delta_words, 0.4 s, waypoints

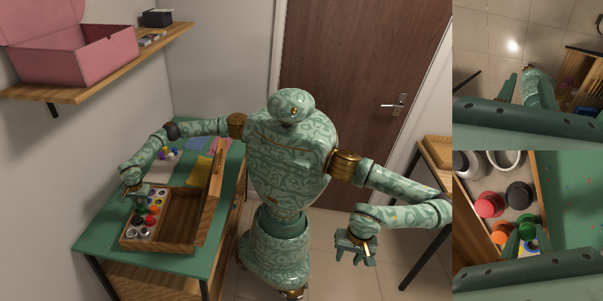R -397 884 780, 0 100 1, -99 0 12, 31. L 375 803 468, 0 100 0, -96 0 28, 41. Base. Camera 1750, -1 60 80, 100 2 0

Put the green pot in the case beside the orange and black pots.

R down 9 tipaway 1 close 30 L right 0 tipaway 1 B500500500
